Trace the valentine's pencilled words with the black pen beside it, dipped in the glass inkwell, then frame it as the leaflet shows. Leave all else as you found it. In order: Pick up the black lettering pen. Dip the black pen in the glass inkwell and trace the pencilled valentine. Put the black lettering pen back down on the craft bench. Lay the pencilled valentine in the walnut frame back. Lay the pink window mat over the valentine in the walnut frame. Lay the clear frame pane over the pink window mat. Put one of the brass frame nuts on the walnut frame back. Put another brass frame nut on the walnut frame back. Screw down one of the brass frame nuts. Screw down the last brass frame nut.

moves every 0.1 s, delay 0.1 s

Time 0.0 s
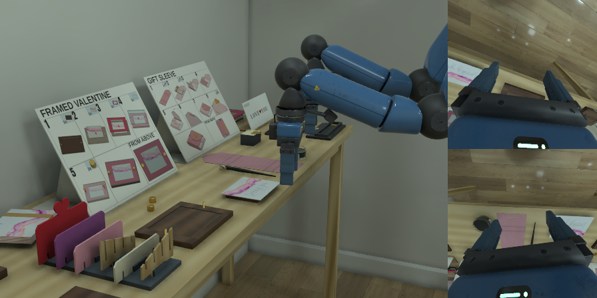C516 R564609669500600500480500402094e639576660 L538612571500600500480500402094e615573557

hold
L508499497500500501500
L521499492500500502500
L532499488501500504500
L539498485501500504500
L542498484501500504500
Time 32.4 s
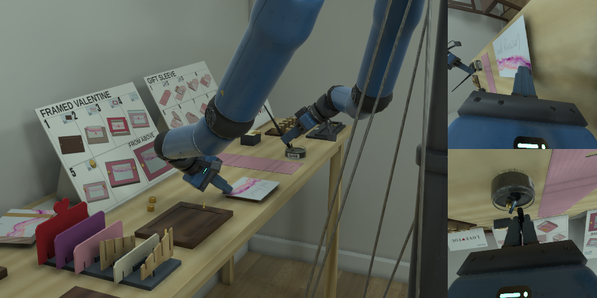C516 R549631717433567532457500410010e594574621 L504639624562565543446576463000e505567536

R500490500
R500482500
R499476499
R498474495
R492482480500502501500
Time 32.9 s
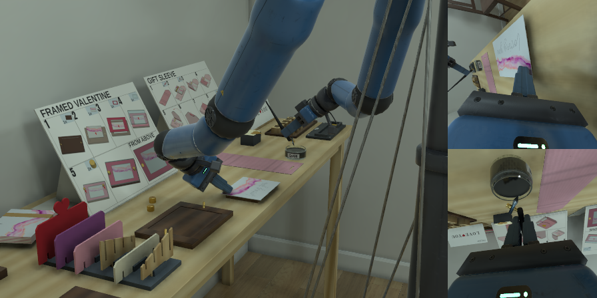C516 R549622717433567532457500410010e594576618 L504639624562565543446576463000e505567536

R485493465501506501500
R481499455501508501500
R480501452501508502500
R480502452501507502500
R480502452501507502500
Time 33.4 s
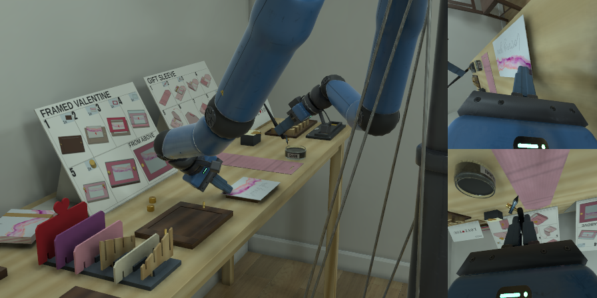C516 R541619696437566541446501416010e594585591 L504639624562565543446576463000e505567536

R480502453502508502500
R481502453502508502500
R481502452501507502500
R481502452501507502500
R481502452501508502500
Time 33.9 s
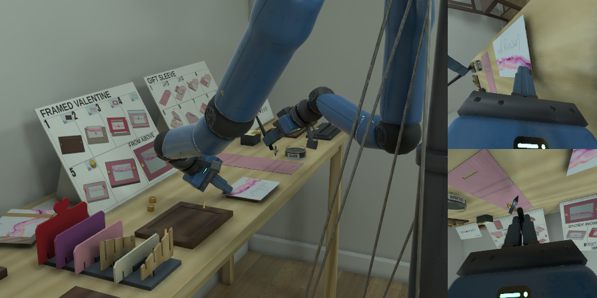C516 R531620669442563552434501425010e603586566 L504639624562565543446576463000e505567536

R480502453501508502500
R480502453501507502500
R481503452501507502500
R481503453501508502500
R482503456501508502500
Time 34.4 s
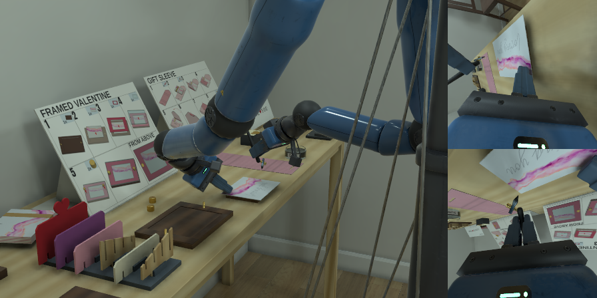C516 R520622643448560561424501435010e618584563 L504639624562565543446576463000e505567536

R488508470500505502500
R494515485500502501500
R497517495
R499515499
R500509500
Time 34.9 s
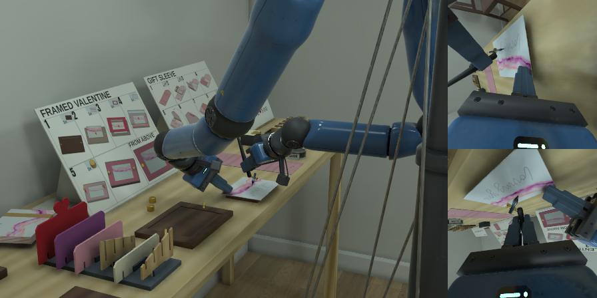C516 R516628631451558565420500440010e619584567 L504639624562565543446576463000e505567536

hold
hold
hold
hold
R500503501
R500505501
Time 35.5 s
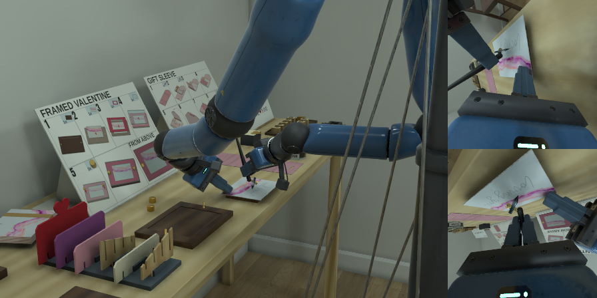C516 R516630631451558565420500440010e619584567 L504639624562565543446576463000e505567536

hold
R500502500
R501501499
R502501498
R503501498
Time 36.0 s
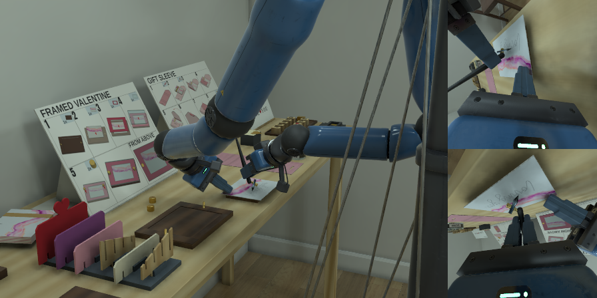C516 R516630631451558565420500440010e619584567 L504639624562565543446576463000e505567536

R504501500
R503501502
R502501503
R500501504
R499501504
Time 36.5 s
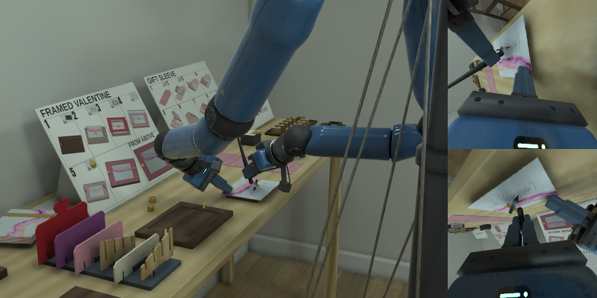C516 R517631631451558565420500440010e620584567 L504639624562565543446576463000e505567536

R499501505
R499501504
R501501501
R504501498
R506501497
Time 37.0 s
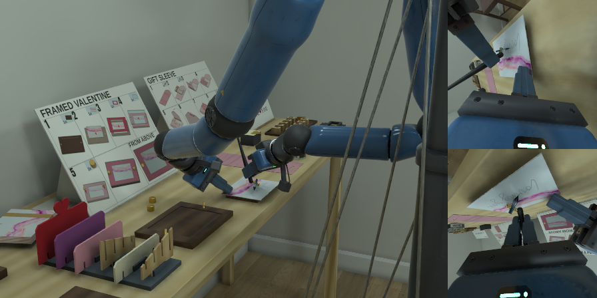C516 R517631632451558565420500440010e620583566 L504639624562565543446576463000e505567536

R507501497
R506501498
R504501500
R501501502
R499500504
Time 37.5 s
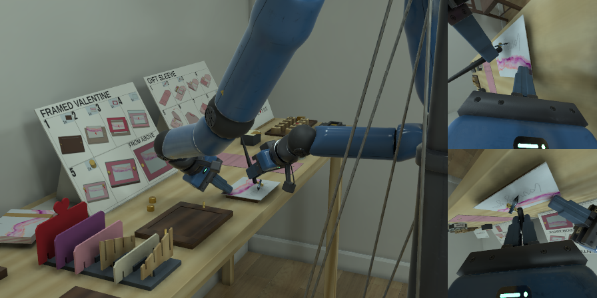C516 R520631631451558565420500440010e622583565 L504639624562565543446576463000e505567536

R498500504
R497500504
R497500503
R497500502
R498500502
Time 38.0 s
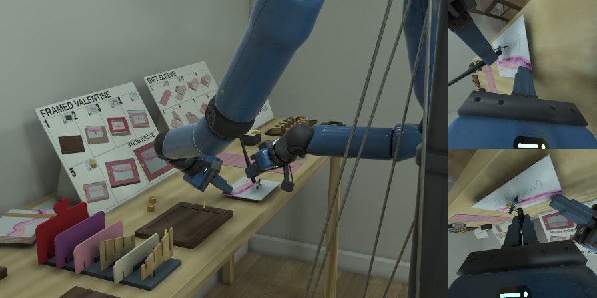C516 R518631633451558565420500440010e620583566 L504639624562565543446576463000e505567536

R498500503
R498500503
R498500503
R498500503
R498500503
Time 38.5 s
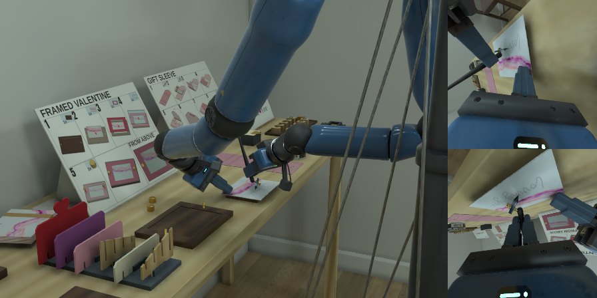C516 R518631634451558565420500440010e619584566 L504639624562565543446576463000e505567536

R501501500
R504501498
R505501497
R505501497
R505501497
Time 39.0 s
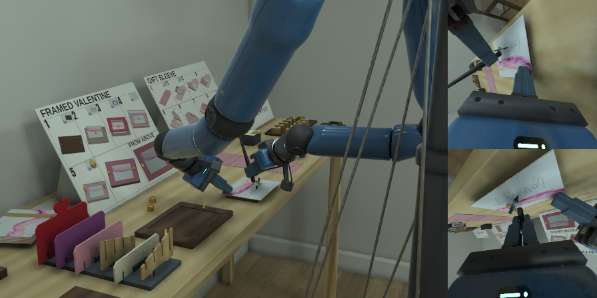C516 R519631634451558565420500440010e620583565 L504639624562565543446576463000e505567536

R504501497
hold
R501501499
hold
hold
R499500501
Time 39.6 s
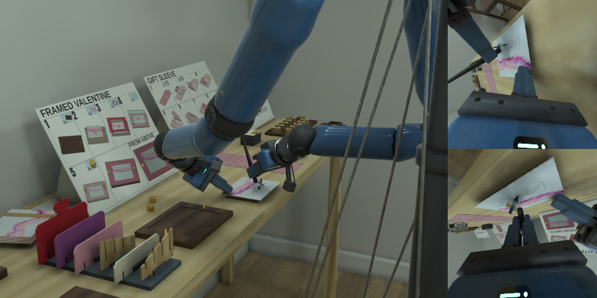C516 R520631633451558565420500440010e622583565 L504639624562565543446576463000e505567536

R497500503
R496500504
R497500503
R498500503
R498500503
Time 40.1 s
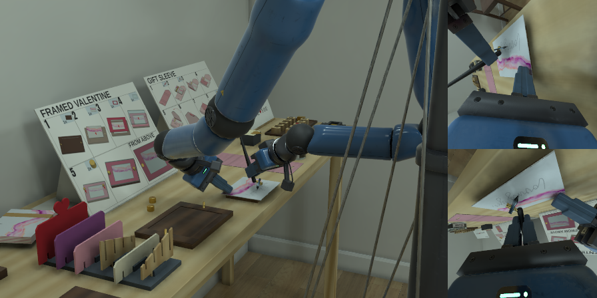C516 R519631634451558565420500440010e620583565 L504639624562565543446576463000e505567536

R498500503
R497500503
R498500504
R499501504
R501501502
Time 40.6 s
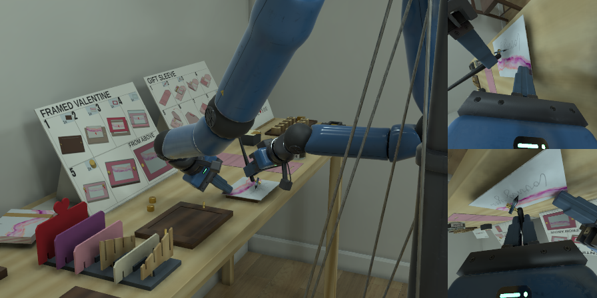C516 R518631636451558565420500440010e619584565 L504639624562565543446576463000e505567536

R502501500
R504501498
R505501497
R505501497
R505501498
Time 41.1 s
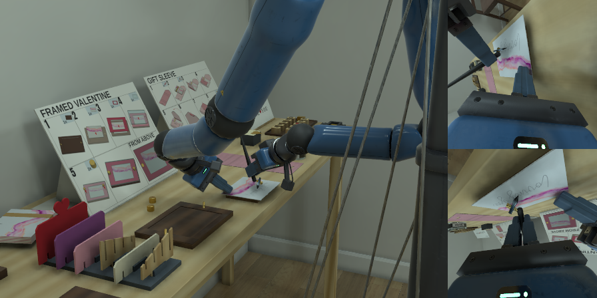C516 R520631635451558565420500440010e620583564 L504639624562565543446576463000e505567536

R505501498
R504501499
R502500502
R499500503
R497500504
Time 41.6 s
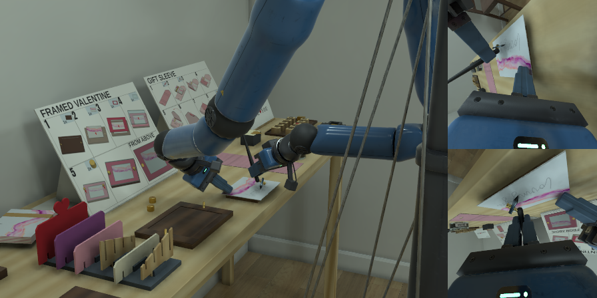C516 R521631635451558565420500440010e621583564 L504639624562565543446576463000e505567536

hold
R498500503
R498500503
R498500503
R499500503
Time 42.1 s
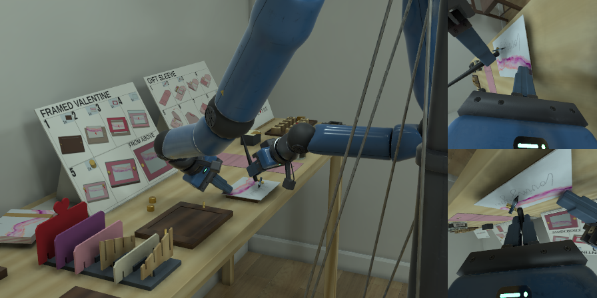C516 R520631636451558565420500440010e620583564 L504639624562565543446576463000e505567536

R499500503
R498500503
R498500503
R499500503
R500500504
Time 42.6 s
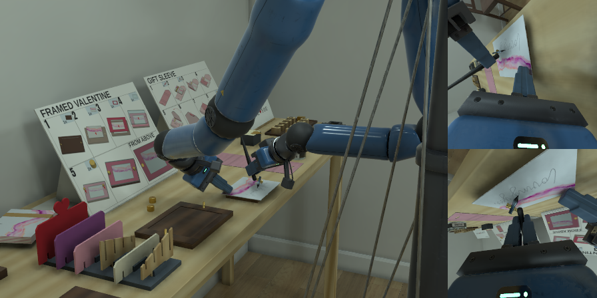C516 R519631638451558565420500440010e618584564 L504639624562565543446576463000e505567536

hold
R500501499
R500501495
R502501494
R504501495
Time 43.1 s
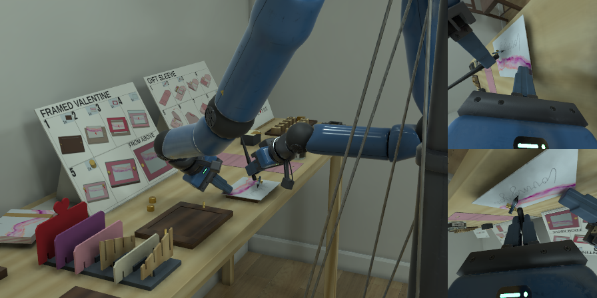C516 R520631637451558565420500440010e619583564 L504639624562565543446576463000e505567536

R505501497
R505501498
R504501500
hold
R500500503
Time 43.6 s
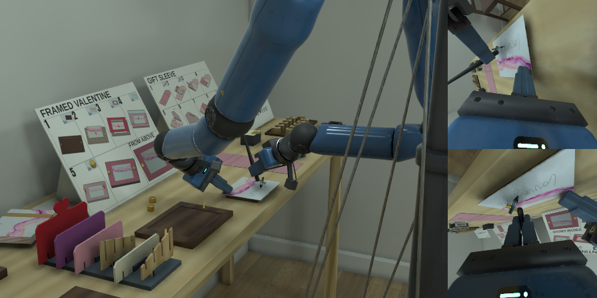C516 R522631636451558565420500440010e621583563 L504639624562565543446576463000e505567536

R499500504
R498500504
R497500503
hold
R498500502
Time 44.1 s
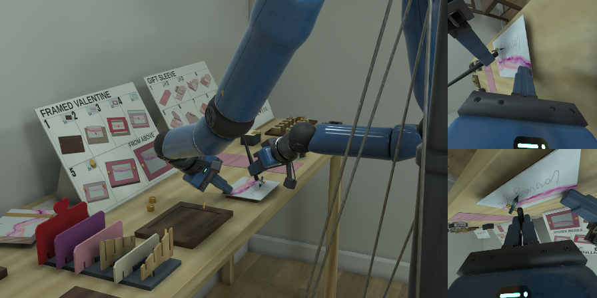C516 R521631638451558565420500440010e619583563 L504639624562565543446576463000e505567536

R498500503
R497500503
R497500502
R497500502
R498500502
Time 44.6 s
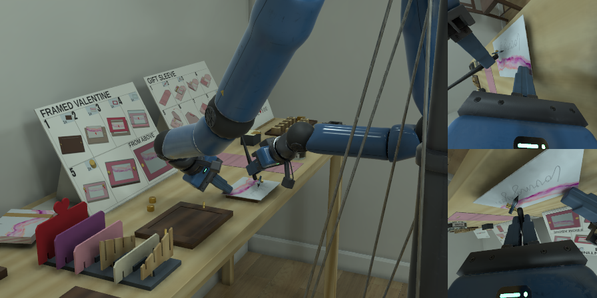C516 R520631639451558565420500440010e618584564 L504639624562565543446576463000e505567536

R498500502
hold
hold
hold
R500497500
R500493501
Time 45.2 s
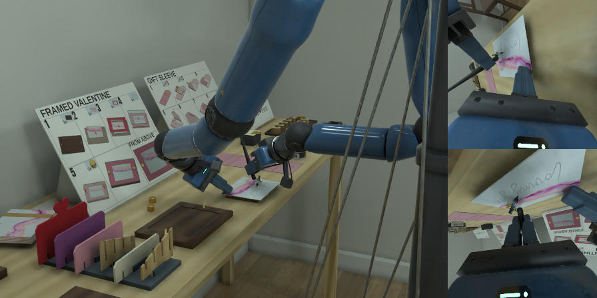C516 R519631639451558565420500440010e617584564 L504639624562565543446576463000e505567536

R500485502
R502479505
R509484518499497499500
R516492534499494498500
R520496543499492499500
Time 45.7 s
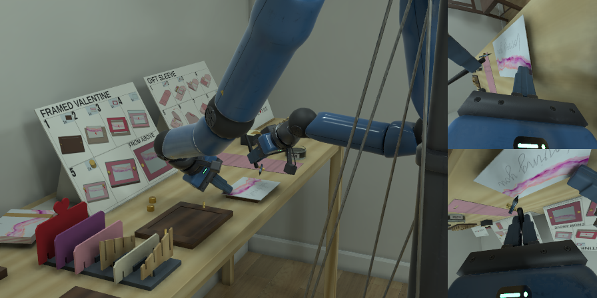C516 R523623647449560562423500436010e615584561 L504639624562565543446576463000e505567536

R521498545499492499500
R521498545499492498500
R521498544499491498500
R522498544499491498500
R522499544499492498500
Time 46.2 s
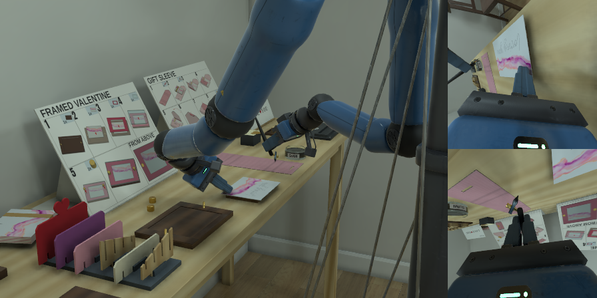C516 R535622672441562552434500425010e601586568 L504639624562565543446576463000e505567536

R521499544499492498500
R521499544499492498500
R522499544499492498500
R522499544499492498500
R522498544499492498500
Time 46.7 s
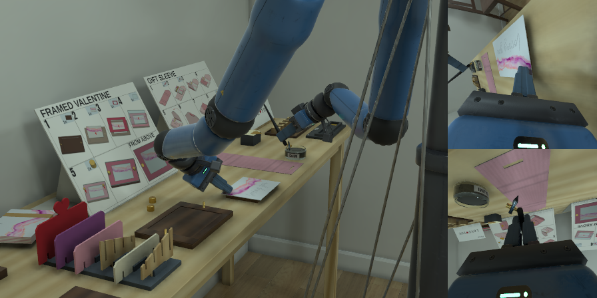C516 R546621696436565541447500415010e595585593 L504639624562565543446576463000e505567536

R521498543499492498500
R519499538499493498500
R516499531499494498500
R509499517
hold
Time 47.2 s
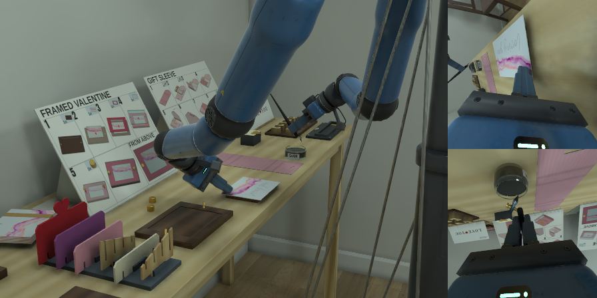C516 R555621714433567532458500409010e597577616 L504639624562565543446576463000e505567536

R500500500
hold
R498501501
R491506504
R485510507
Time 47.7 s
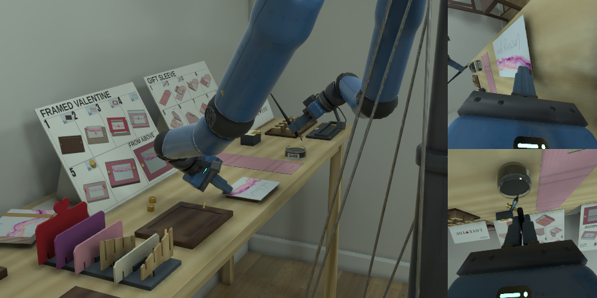C516 R554622715433567532457500410010e596576617 L504639624562565543446576463000e505567536

R487514506
R491516504
R496517502
R499516501
R500509500
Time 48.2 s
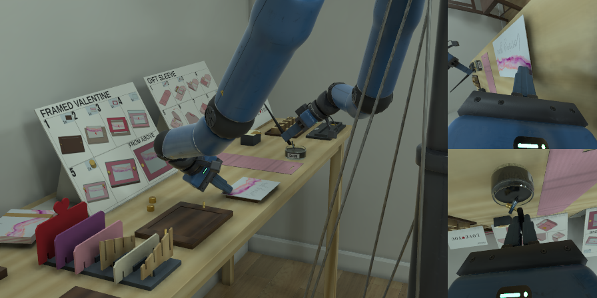C516 R550630717433567532457500410010e595574620 L504639624562565543446576463000e505567536

R500503500
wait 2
R500500500
R500499500
R500492500
R500484500
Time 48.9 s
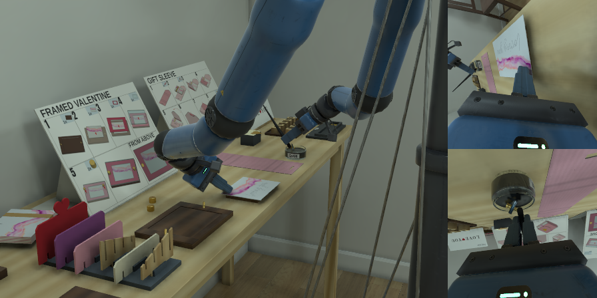C516 R550631717433567532457500410010e595574620 L504639624562565543446576463000e505567536

R500478500
R498475497
R494475486500502500500
R489478474500505501500
R484484464501507502500
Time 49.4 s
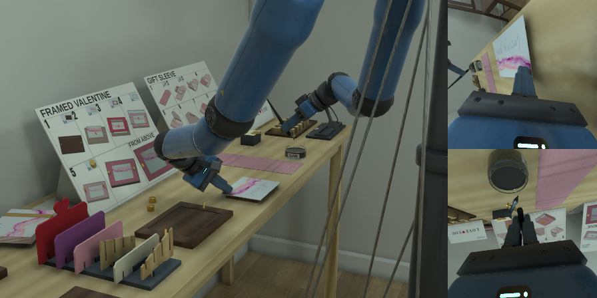C516 R548618713434567534455501411010e594579611 L504639624562565543446576463000e505567536

R482488457501507502500
R481493454501508502500
R481496454501508502500
R481499454502508502500
R481500454502508502500
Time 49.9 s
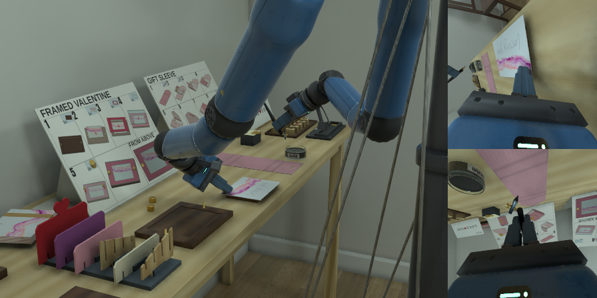C516 R539613689438565545442501419010e595586583 L504639624562565543446576463000e505567536

R481500454501508502500
R481500454501508502500
R481501454501508502500
R482502455501508502500
R482506456501508502500
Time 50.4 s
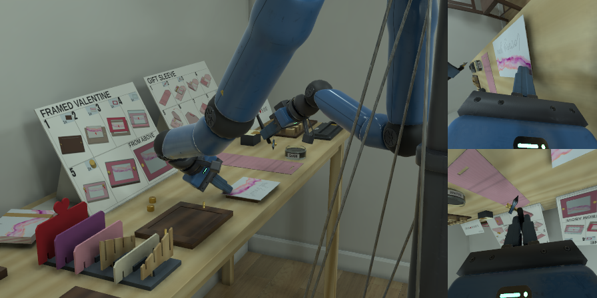C516 R529613666444562555431501428010e603586566 L504639624562565543446576463000e505567536

R482512456501508502500
R483518458501507502500
R485522462501507502500
R490522475
R495521488500502501500
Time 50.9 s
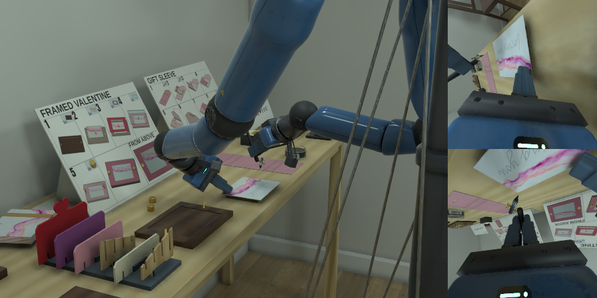C516 R520622641451558565420500439010e618584563 L504639624562565543446576463000e505567536

R498519497
R500515500
R501508500
R500503500
hold
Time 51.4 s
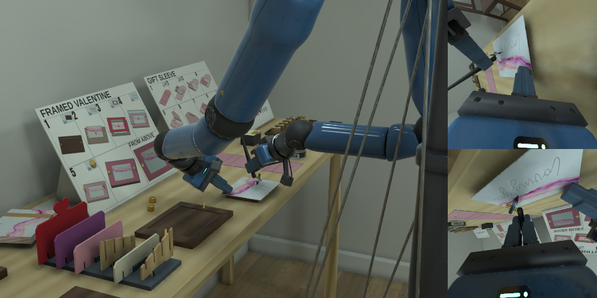C516 R519629639451558565420500440010e618584564 L504639624562565543446576463000e505567536

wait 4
R501499501
hold
hold
hold
R499502499
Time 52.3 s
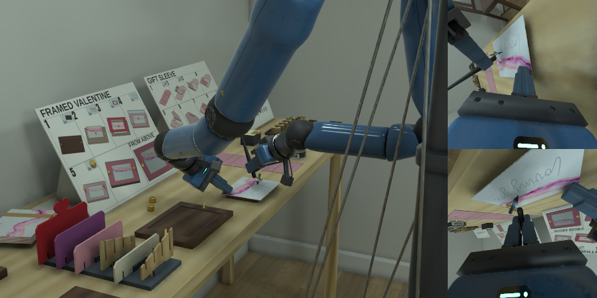C516 R519629640451558565420500440010e618584564 L504639624562565543446576463000e505567536

R499504499
R499503500
R500502500
R502502498
R504501497
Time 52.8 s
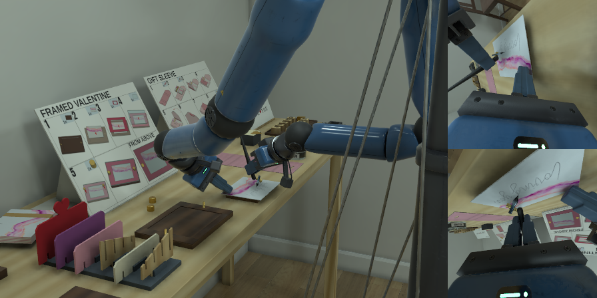C516 R519631639451558565420500440010e618584564 L504639624562565543446576463000e505567536

R505501496
R506501496
R506501497
R505501497
R505501496
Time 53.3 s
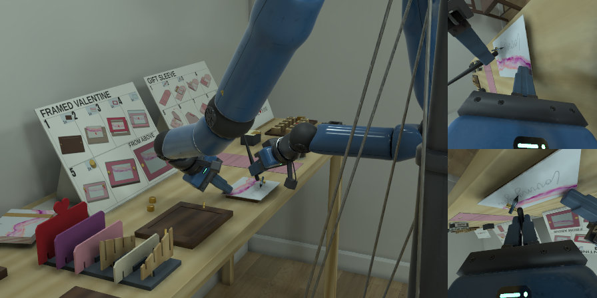C516 R522631637451558565420500440010e621583563 L504639624562565543446576463000e505567536

R505501496
R505501496
R504501496
R503501495
R502501494
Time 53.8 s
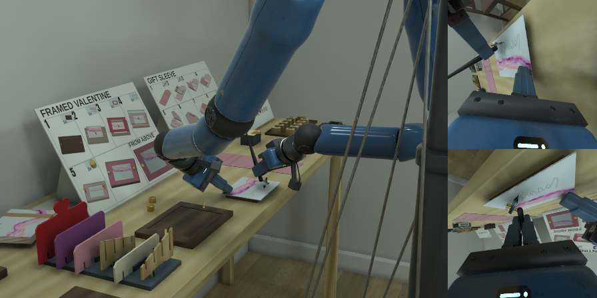C516 R524631635451558565420500440010e623582562 L504639624562565543446576463000e505567536

R501501494
R499501495
R497500497
R496500498
R496500501
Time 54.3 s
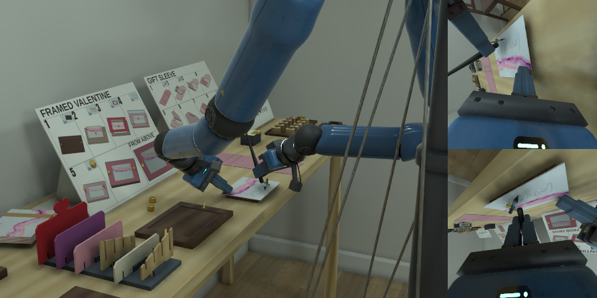C516 R524631633451558565420500440010e624582563 L504639624562565543446576463000e505567536

R497500503
R498500504
R499500503
R499500503
R499500503
